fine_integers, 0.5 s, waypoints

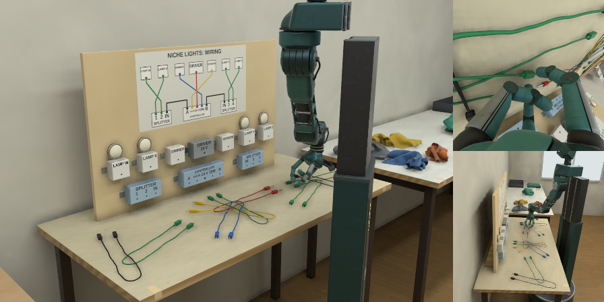R 144 -377 21, 38 52 -77, 46 61 64, 35, tips 0 29 106, 21 12 152, -21 12 152. Base. Camera -264 1595 735, 34 -90 -28, -94 -35 -1
14379,-37662,2063,8705,26256,9560,3497,0,2943,10633,2077,1199,15233,-2074,1198,15232,0,0,0

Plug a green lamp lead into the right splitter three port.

14397,-37679,813,8712,26261,9517,3478,0,2965,10564,2038,1200,15221,-2038,1200,15221,-18,0,6
